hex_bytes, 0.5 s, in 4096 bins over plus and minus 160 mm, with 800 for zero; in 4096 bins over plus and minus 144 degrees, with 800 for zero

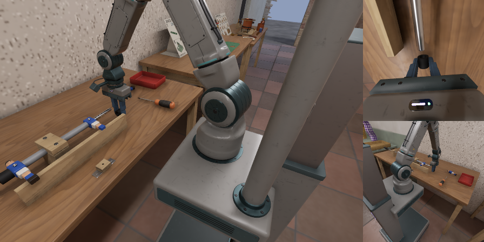R -245 455 675, -1 100 0, -88 0 47, 27. Base. Camera 490, 2 59 81, 100 -3 0

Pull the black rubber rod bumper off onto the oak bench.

7FC8008B9800800800D51800800800
